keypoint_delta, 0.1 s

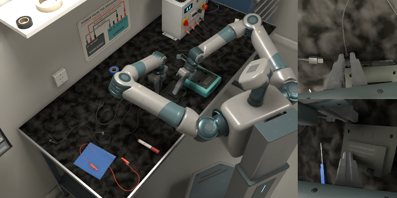R 111 1440 1229, -44 85 -28, 57 50 65, 0. L 15 1477 1276, 0 100 0, 60 0 80, 14. Base. Camera 1501, -2 77 63, 100 3 0

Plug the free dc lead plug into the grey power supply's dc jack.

R499508499501502502501502502 L501500499494500488510500511
